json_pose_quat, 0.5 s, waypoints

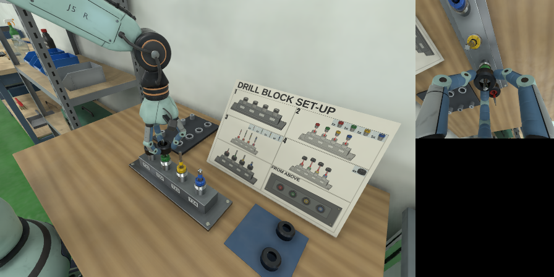R 358 -143 140, -1 1 -100, -65 76 1, 36, tips 0 -26 146, 23 13 146, -22 13 146. Base. Camera 107 -513 481, 62 51 -59, 65 -76 1
{"arm": {"position": [0.358, -0.143, 0.140], "rotation": [0.002, 0.348, -0.937, -0.004], "gripper": 0.036, "thumb": [0.000, -0.026, 0.146], "index": [0.023, 0.013, 0.146], "middle": [-0.022, 0.013, 0.146]}, "base": [0.000, 0.000, 0.000]}

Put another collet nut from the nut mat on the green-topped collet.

{"arm": {"position": [0.357, -0.142, 0.107], "rotation": [0.001, 0.348, -0.937, -0.003], "gripper": 0.021, "thumb": [0.000, -0.014, 0.141], "index": [0.008, 0.002, 0.139], "middle": [-0.007, 0.004, 0.139]}}
